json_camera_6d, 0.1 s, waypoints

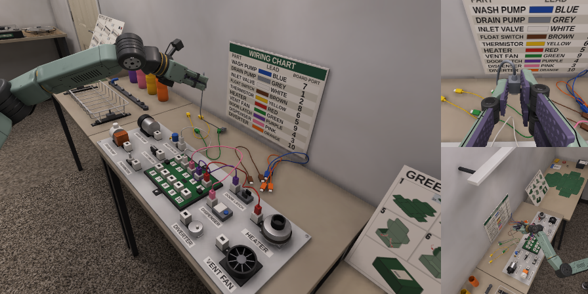R -70 -214 833, 64 11 76, 65 45 -61, 15. Base. Camera 1450, 3 -82 -57
{"arm": {"position": [-0.070, -0.214, 0.833], "rotation": [0.409, -0.885, -0.221, 0.648, 0.452, -0.613], "gripper": 0.015}, "base": [0.000, 0.000, 0.000]}

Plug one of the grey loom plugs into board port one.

{"arm": {"position": [-0.088, -0.187, 0.831], "rotation": [0.427, -0.885, -0.189, 0.650, 0.445, -0.616], "gripper": 0.000}, "base": [0.000, 0.000, 0.000]}
